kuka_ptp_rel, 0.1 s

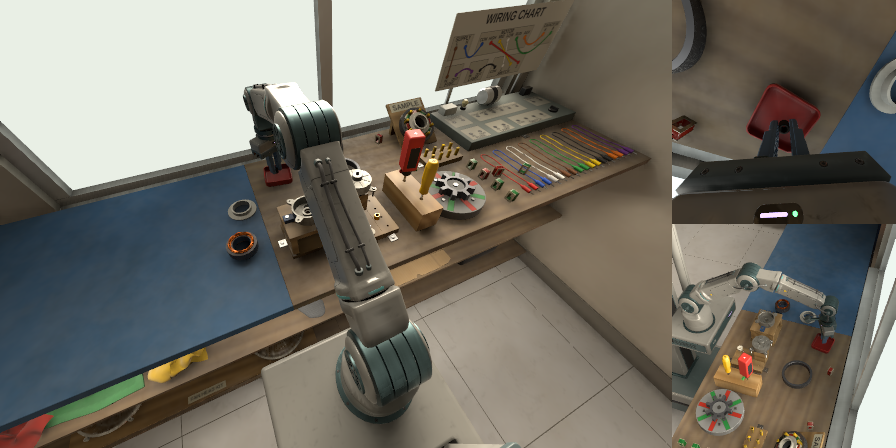R joints 0 48 3 61 -3 72 -23, 710 20 42, -1 -1 -100, -44 90 0, 15. Torso joints 369. Camera -6 119 576, 59 -26 -76, -41 -91 0

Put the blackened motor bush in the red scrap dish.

PTP_REL {A1 -0.02, A2 0.25, A3 -0.01, A4 0.42, A5 -0.01, A6 -0.68, A7 0.04}
GRIP(0.0)
